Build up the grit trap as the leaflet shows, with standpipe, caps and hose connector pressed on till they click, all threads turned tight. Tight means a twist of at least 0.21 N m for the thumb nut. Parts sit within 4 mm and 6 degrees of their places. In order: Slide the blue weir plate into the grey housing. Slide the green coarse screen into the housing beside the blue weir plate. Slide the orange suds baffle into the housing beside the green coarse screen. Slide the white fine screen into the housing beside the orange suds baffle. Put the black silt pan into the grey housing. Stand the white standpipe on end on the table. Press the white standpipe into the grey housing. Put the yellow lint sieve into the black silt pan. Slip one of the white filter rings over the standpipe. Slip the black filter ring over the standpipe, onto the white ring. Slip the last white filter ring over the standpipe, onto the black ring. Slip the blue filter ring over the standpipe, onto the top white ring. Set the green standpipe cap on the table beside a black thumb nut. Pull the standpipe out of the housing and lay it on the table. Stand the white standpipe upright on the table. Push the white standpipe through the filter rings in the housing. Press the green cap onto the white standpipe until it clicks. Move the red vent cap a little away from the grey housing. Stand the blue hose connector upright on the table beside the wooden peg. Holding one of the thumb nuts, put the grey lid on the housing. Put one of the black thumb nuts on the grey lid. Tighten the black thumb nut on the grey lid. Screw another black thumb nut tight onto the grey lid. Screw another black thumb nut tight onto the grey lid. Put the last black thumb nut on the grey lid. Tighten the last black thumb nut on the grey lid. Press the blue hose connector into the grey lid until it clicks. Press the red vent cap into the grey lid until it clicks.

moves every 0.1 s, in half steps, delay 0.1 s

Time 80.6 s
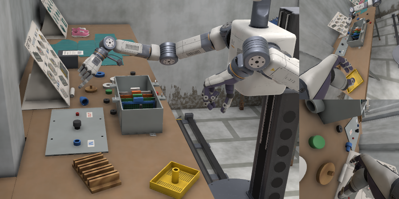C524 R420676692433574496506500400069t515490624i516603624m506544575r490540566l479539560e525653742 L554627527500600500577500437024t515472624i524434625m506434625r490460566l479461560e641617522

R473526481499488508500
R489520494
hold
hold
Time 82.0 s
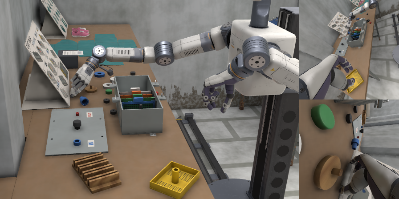C524 R412686688430571490514500401055t515498625i515593626m506544575r490540566l479539560e519648727 L554627527500600500577500437024t515472624i524434625m506434625r490460566l479461560e641617522

Ri500496500
Rt500499500i500499500
Rt500504500i500496500m500500499l500500499
Rt500509501i500492501m500500497r500500497l500500497
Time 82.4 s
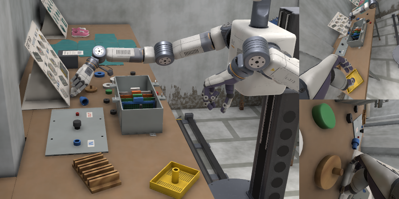C524 R412686688430571490514500401053t515499625i515591625m506544575r490540566l479539560e519648727 L554627527500600500577500437024t515472624i524434625m506434625r490460566l479461560e641617522

Rt500512501i501489501l501500497
Rm500500497r500500497
Rt500512500i501488500m500500497r500500497l501501498
R500496500m500500497l501500498
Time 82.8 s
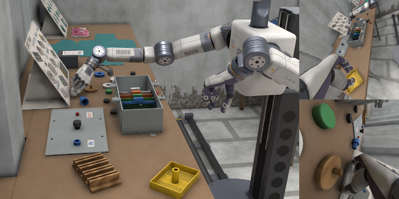C524 R412686688430571490514500401050t515502625i515589626m506544571r490540563l479539557e519648727 L554627527500600500577500437024t515472624i524434625m506434625r490460566l479461560e641617522

R501482502m500500497r500500497l500500498
R502466509m500500497r500500497l500500498
R512462535
R522470563500498500500t501511501i500489500m500500497r500501497l500501498
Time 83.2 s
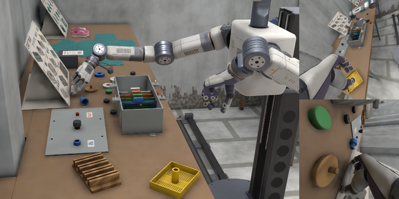C524 R412681690430571490514500401050t515502624i515589626m506544567r490540559l479540554e520648732 L554627527500600500577500437024t515472624i524434625m506434625r490460566l479461560e641617522

R529490586
R530502593498498501500m500500497l500501498
R531510594500496500500
R532510592m500501498r499501499l500501499
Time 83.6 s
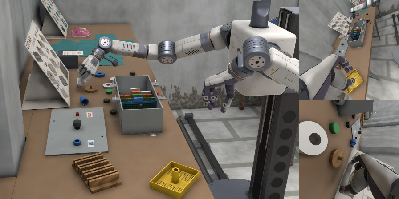C524 R418679705430571489515500401050t515501625i515588625m506544564r490541557l478541552e525651742 L554627527500600500577500437024t515472624i524434625m506434625r490460566l479461560e641617522

R530510587500498500500
R528510579
R519514555499498498500r500502499
R509518529
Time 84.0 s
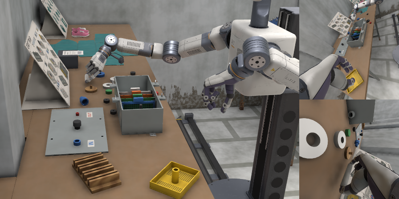C524 R424681724430570488517500401050t515501625i515588625m506545563r490542556l478542551e531653753 L554627527500600500577500437024t515472624i524434625m506434625r490460566l479461560e641617522

R504512510
hold
R500500500
hold
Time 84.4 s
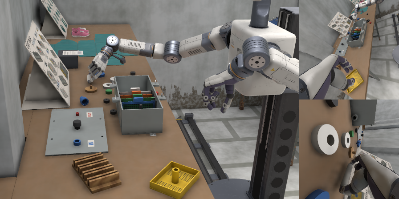C524 R426684728431571487518500402050t516501625i515588625m506545563r490543555l478542551e532654755 L554627527500600500577500437024t515472624i524434625m506434625r490460566l479461560e641617522

hold
R499506498501500502500
R499512496
R499514496e501500502
R499510498
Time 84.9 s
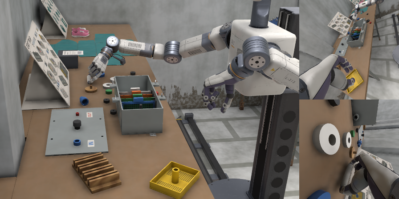C524 R426685728430571488518500402050t516501625i515588625m506545563r490543555l478542551e532654754 L554627527500600500577500437024t515472624i524434625m506434625r490460566l479461560e641617522

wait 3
Rt500506500i500495500
Rt500501500i500500501
Rt500498500i500502500
Rt500496500i500503500
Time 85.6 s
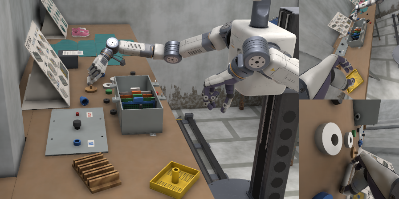C524 R425686727430571488518500402051t515501624i515590625m506545563r490543556l478542551e532654755 L554627527500600500577500437024t515472624i524434625m506434625r490460566l479461560e641617522

Rt500491500i500510500m500499503r500499502l500499501
Rt500491499i500511499m500499507r500496503l501497503
Rt500497500i501506499m500498507r500499505l500499504
Rm500499507r500499504l500499503
